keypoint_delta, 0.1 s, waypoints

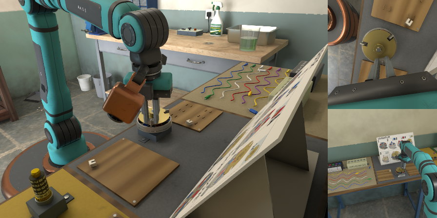R -41 302 546, 1 100 6, 99 0 -15, 15. Camera 371, -1 45 89, 100 3 0

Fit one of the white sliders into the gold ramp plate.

R501502501504500497492500499
